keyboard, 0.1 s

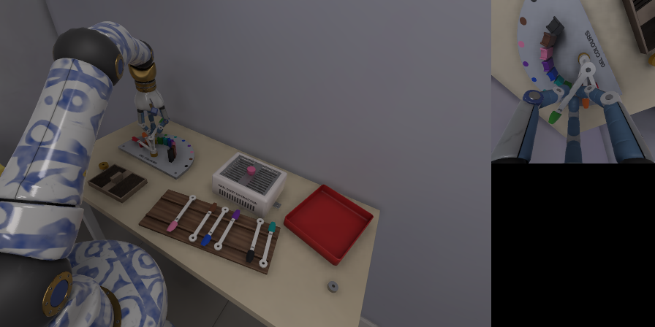R -277 480 736, 1 100 2, -100 1 6, 10, tips 0 -15 147, 10 7 146, -10 7 146. Base. Camera 1323, 6 64 77, 100 -9 0

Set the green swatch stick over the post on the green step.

> f4 x10
